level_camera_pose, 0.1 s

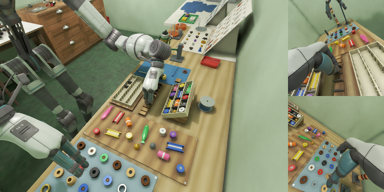R -246 410 162, 0 100 0, 89 0 -45, 119, tips 21 -14 152, 30 130 154, 6 130 155. L 5 550 488, -7 99 -14, 20 15 97, 0, tips 22 -47 154, 25 -68 156, 9 -54 92. Base. Camera 582, -2 73 69, 100 3 0
R439603290500600500589500455119t500500500i500500500m500500500 L501637372493599486520515597000t500500500i500500500m500500500 B500500500

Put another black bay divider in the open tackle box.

Lt502485494i503515493m500500496
